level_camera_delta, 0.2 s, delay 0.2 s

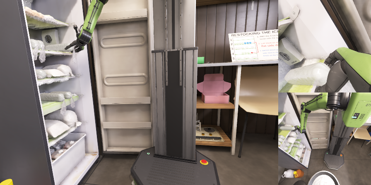R -501 -139 1125, -92 36 15, 16 0 99, 62, tips 15 8 124, 21 85 126, 4 85 125, -11 44 113. Base. Camera 882, -1 19 98, 100 5 0

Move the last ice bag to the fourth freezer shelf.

R500497500501500501497t501505500i500499500m500499500r500500499
